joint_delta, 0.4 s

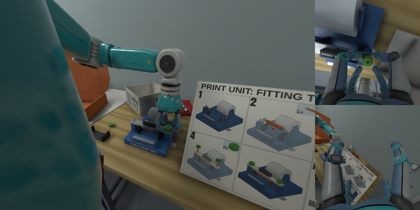R joints 25 45 0 126 -84 52 -89, 430 -166 422, 40 91 -7, 85 -40 -36, 126, tips 0 -73 123, 72 0 123, 0 72 123, -72 0 123. L joints 35 65 -51 125 -114 88 63, 340 298 92, 0 0 -100, 100 1 0, 41, tips 0 27 122, 26 0 123, 0 -27 123, -27 0 123. Torso joints 550. Base. Head 54 27. Camera 130 74 334, 52 72 -46, 81 -59 0

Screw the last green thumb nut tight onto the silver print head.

R500500500501500500501500 L505559552548566520546504t500501501i502500500m500499500r497500500 B500500500 E499499
